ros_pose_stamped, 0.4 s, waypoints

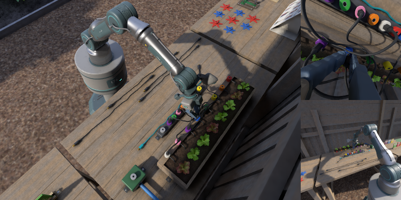R 785 93 125, 39 14 -91, -24 97 5, 14. Base. Camera 944 -373 987, -38 34 -86, 68 73 -1
pose: {position: {x: 0.7848, y: 0.0927, z: 0.1246}, orientation: {x: -0.111, y: 0.971, z: 0.050, w: 0.207}}
gripper: {position: 0.0143}
base: {forward: 0.0000, left: 0.0000, turn_left: 0.000}

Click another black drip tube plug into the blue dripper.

pose: {position: {x: 0.7842, y: 0.0933, z: 0.1091}, orientation: {x: -0.110, y: 0.971, z: 0.055, w: 0.203}}
gripper: {position: 0.0044}
